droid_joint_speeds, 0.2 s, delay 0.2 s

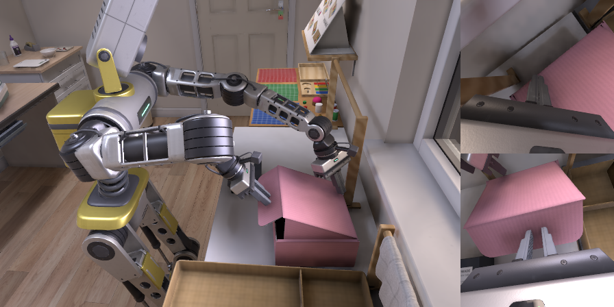R joints 108 17 -129 124 -136 69 124, 434 -68 170, 64 0 -77, 0 -100 0, 19. L joints 87 -4 -117 31 111 -49 -20, 666 10 135, 36 -21 -91, -76 -63 -16, 0. Torso joints 433. Base. Camera 418 -803 810, -9 83 -55, 100 6 -6

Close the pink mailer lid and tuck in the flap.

[0.00, 0.00, 0.00, 0.00, 0.00, 0.00, 0.00, 0.83, -0.07, -0.10, 0.04, -0.22, 0.03, -0.04, -0.12, 0.96, 0.000, 0.000, 0.000, 0.00]
